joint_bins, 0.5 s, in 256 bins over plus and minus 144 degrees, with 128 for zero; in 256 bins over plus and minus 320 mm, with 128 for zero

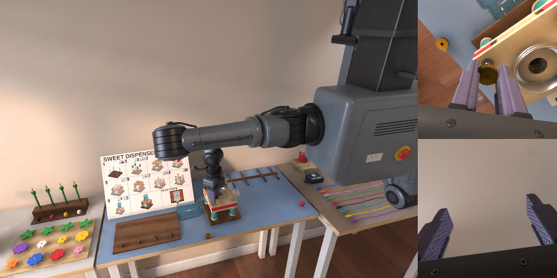R joints -10 6 1 138 -2 -20 -23, 513 -245 473, 95 6 30, 10 87 -49, 94. L joints 81 92 -109 130 -68 -17 -8, 257 419 143, -1 0 -100, 74 -67 0, 24. Torso joints 508. Base. Camera -555 608 845, 88 -19 -44, -22 -98 -2

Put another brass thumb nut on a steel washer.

128 128 128 128 128 128 128 255 127 127 127 127 130 127 127 38 128 128 128 128
